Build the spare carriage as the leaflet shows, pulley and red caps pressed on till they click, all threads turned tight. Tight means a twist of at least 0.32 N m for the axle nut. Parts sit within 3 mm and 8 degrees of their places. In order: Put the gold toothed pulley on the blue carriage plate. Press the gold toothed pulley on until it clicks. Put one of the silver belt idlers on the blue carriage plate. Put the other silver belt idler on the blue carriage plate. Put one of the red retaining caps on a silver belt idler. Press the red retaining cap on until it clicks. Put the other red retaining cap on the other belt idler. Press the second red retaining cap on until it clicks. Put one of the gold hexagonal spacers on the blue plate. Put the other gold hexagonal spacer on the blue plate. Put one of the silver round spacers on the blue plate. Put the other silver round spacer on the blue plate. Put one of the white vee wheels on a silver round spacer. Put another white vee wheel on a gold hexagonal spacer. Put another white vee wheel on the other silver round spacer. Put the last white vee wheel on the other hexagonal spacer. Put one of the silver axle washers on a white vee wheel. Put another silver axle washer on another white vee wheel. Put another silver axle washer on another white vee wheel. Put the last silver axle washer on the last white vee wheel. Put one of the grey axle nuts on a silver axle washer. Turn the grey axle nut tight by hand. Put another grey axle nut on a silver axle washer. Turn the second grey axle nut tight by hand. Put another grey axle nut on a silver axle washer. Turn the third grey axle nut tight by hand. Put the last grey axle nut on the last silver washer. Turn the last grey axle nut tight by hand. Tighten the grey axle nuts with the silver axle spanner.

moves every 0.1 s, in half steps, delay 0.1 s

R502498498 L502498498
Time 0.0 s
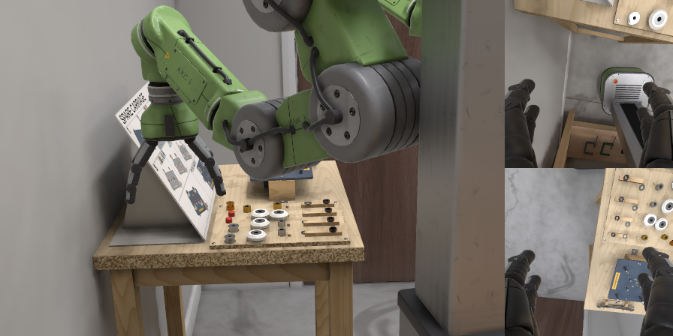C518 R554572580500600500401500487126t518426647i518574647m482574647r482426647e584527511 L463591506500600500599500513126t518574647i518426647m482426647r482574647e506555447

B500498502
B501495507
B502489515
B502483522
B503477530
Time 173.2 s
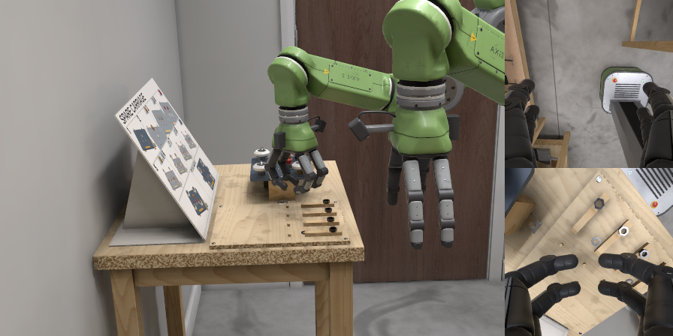C518 R518618566501600501575500434021t518481631i518518630m482518631r482482631e591568582 L550586450500600500501500600126t518574647i518426647m482426647r482574647e614550484

R506536407498422500500
R507532417498428500500
R507526429496438502500
R505518455496458502500
R504512479498480502500
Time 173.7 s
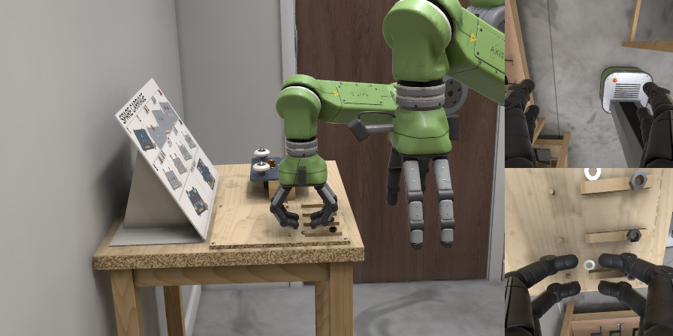C518 R520627542501600501600499496021t518481631i518518630m482518631r482482631e590568573 L550586450500600500501500600126t518574647i518426647m482426647r482574647e614550484

R501506494498492500500
hold
hold
R502498502
hold
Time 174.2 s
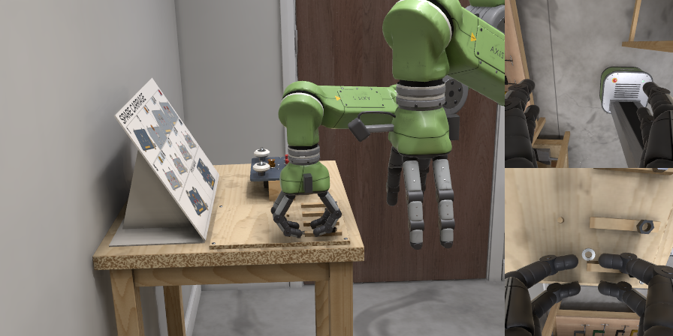C518 R520629539501600500600499506021t518481631i518518630m482518631r482482631e590568572 L550586450500600500501500600126t518574647i518426647m482426647r482574647e614550484

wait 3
R502498504
hold
R500498504
hold
R502500502
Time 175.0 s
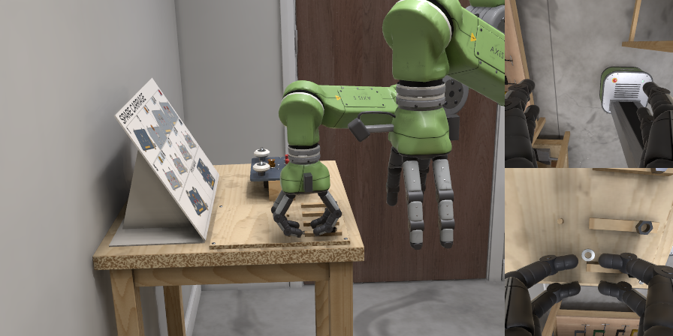C518 R520629540500600500600500506021t518481631i518518630m482518631r482482631e590568572 L550586450500600500501500600126t518574647i518426647m482426647r482574647e614550484

hold
R502502502
R502504502
R502508502500500502500
R502510502
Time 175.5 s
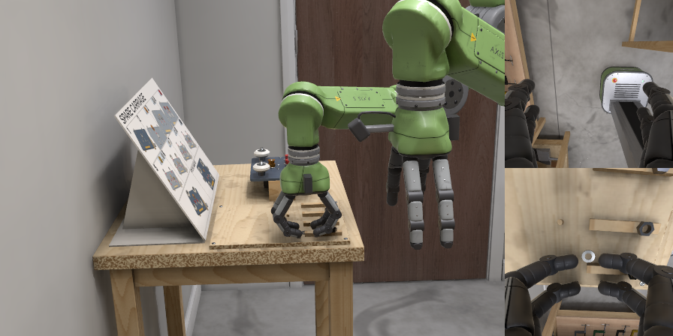C518 R520630540500600500600500506021t518481631i518518630m482518631r482482631e590568572 L550586450500600500501500600126t518574647i518426647m482426647r482574647e614550484

R502510502
R502506502
hold
hold
R502504502t500504500i500497500m500496500r500504500
Rt500505500i500496500m500495500r500505500
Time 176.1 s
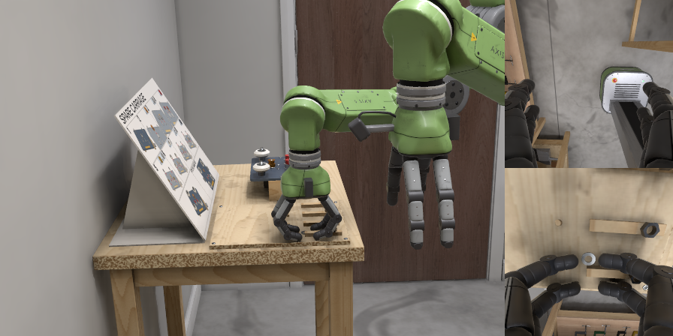C518 R520631540499600500600501506021t518482630i518518630m482518630r482482630e590569572 L550586450500600500501500600126t518574647i518426647m482426647r482574647e614550484

R502506502502500498500i500496500
Rt500503500i500496500m500496500r500505500
Rt500502501i500496501m500496501
Rt500503501i500496501r500503501
Rt500499500i500499500m500499500r500501500
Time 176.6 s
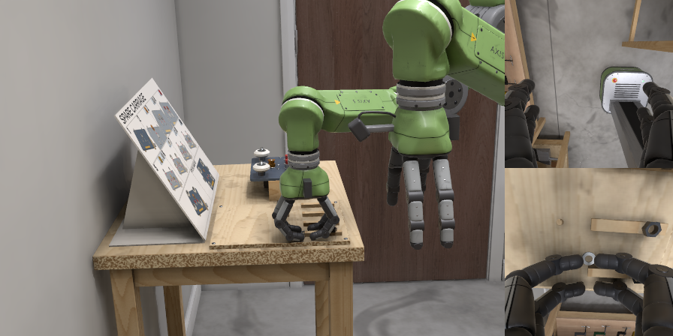C518 R520631540500600500600500506011t518487630i518514630m482512630r482488630e590568572 L550586450500600500501500600126t518574647i518426647m482426647r482574647e614550484

R504506504t500501498i500496497m500498498r500503498
Ri500495497
Rt500504499i500494498m500497499r500504499
Rm500497499r500503499
hold
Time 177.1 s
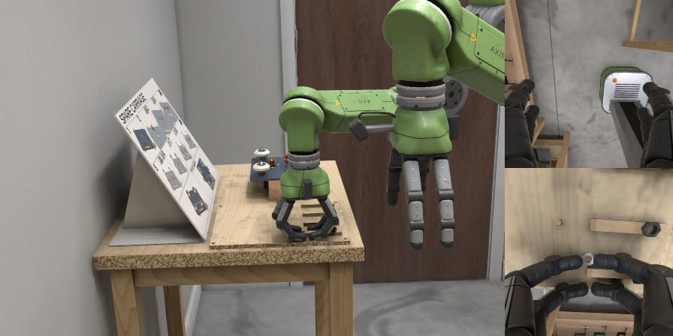C518 R520632540500600501600500506011t518486629i518513630m482510629r482491629e590568572 L550586450500600500501500600126t518574647i518426647m482426647r482574647e614550484

hold
R504504504
R503498508
R501490514
R495476527498502500500
R490464541
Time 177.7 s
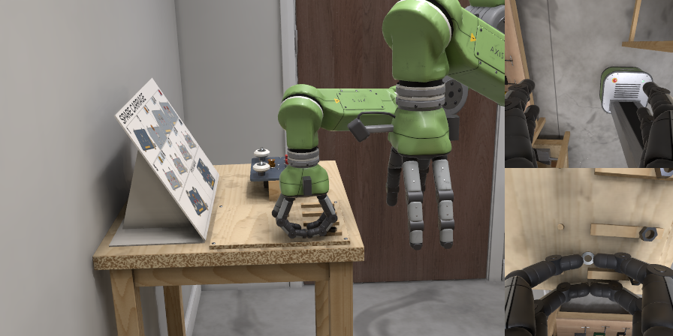C518 R520631541500600501600500506010t518487631i518513631m482508628r482493628e590568572 L550586450500600500501500600126t518574647i518426647m482426647r482574647e614550484

R482456562500502500500
R478454579500504500500
R473452591
R470452600502504500500
R469456604502504500500
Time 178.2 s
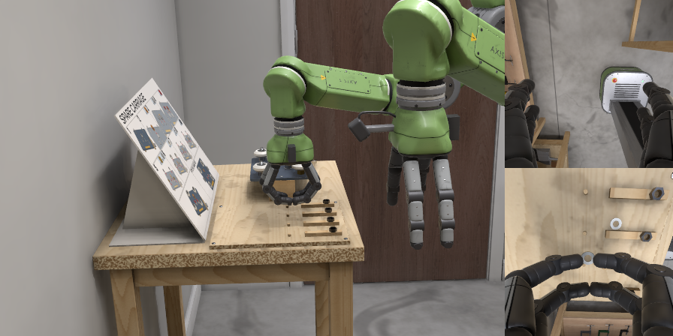C518 R514620557500600500600500503010t518487631i518513631m482508628r482493628e588566578 L550586450500600500501500600126t518574647i518426647m482426647r482574647e614550484

R470460604502504500500
R470464604500504500500
R470468600500506500500
R473478593
R476486581502504500500
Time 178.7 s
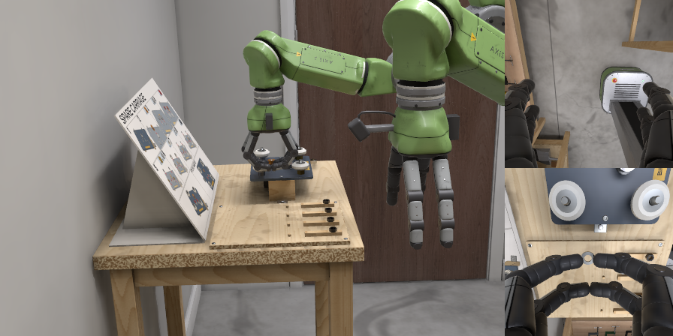C518 R504609587500600499600500498010t518487631i518513631m482508628r482493628e581561588 L550586450500600500501500600126t518574647i518426647m482426647r482574647e614550484

R482496562
R490504543
R496506524
R499504510
R500502502
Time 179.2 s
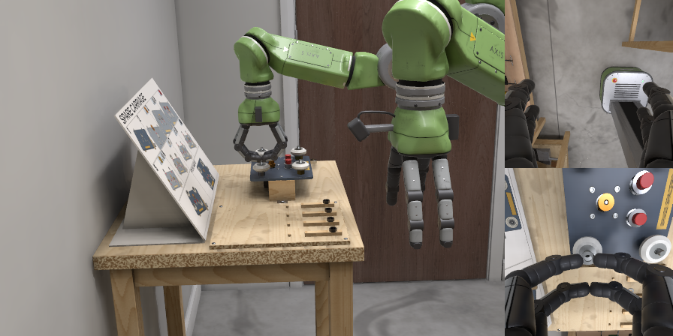C518 R500609599500600500600500497010t518487631i518513631m482508628r482493628e576558593 L550586450500600500501500600126t518574647i518426647m482426647r482574647e614550484

R502500500
hold
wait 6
R502500498
R502502498
R502504498
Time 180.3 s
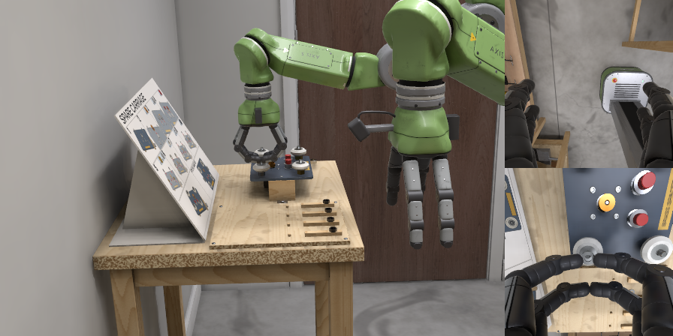C518 R500610599500600500600500497010t518487631i518513631m482508628r482493628e576558593 L550586450500600500501500600126t518574647i518426647m482426647r482574647e614550484

R502506500
R502508500
R502510500
R504512500
R504510500t500505497i500494497m500498499r500502499
